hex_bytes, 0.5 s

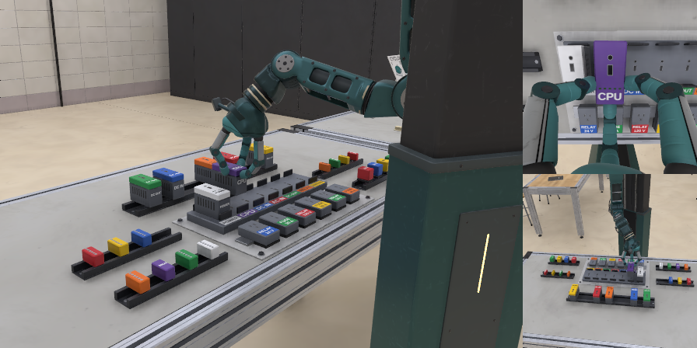R -46 328 1034, -17 98 14, 94 11 34, 31, tips 0 -26 151, 23 13 151, -16 9 148. Base. Camera 1245, 1 31 95, 100 -2 0

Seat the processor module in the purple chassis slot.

7B380B8C2800800800E4A8008008008007F37F3800800800800800800
